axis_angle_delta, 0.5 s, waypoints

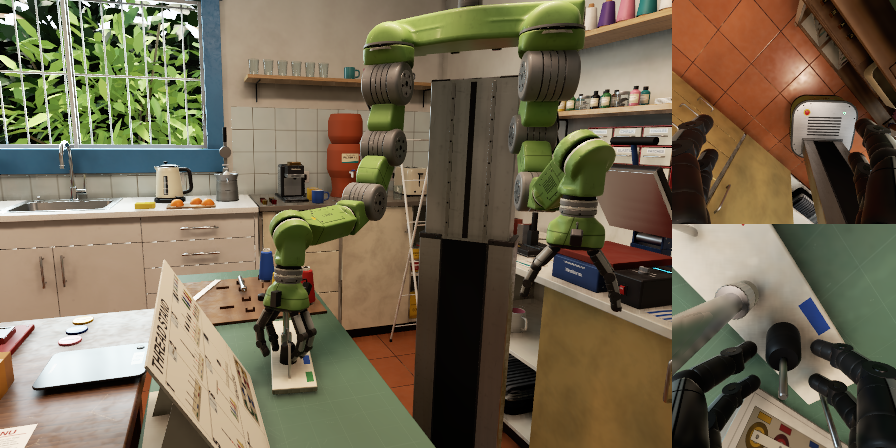R 536 -231 45, 14 1 -99, -4 100 0, 49, tips 19 -32 147, 18 33 147, -18 32 146, -18 -32 146. L 358 288 207, 0 0 -100, 0 -100 0, 126, tips 18 74 147, 18 -74 147, -18 -74 147, -18 74 147. Base. Camera 1263 288 484, -86 -47 -18, -48 88 1

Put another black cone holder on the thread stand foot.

right position: -0.2 -1.1 9.4; rotation: -0.01 -0.21 -0.98 1.3; gripper: 4.9; thumb: 0.0 -0.1 0.0; index: 0.0 0.0 0.0; middle: 0.0 0.0 0.0; ring: 0.0 0.0 0.0
left position: 0.0 0.0 0.0; rotation: 0.05 -1.00 0.00 0.1
base: 0.0 0.0 0.0
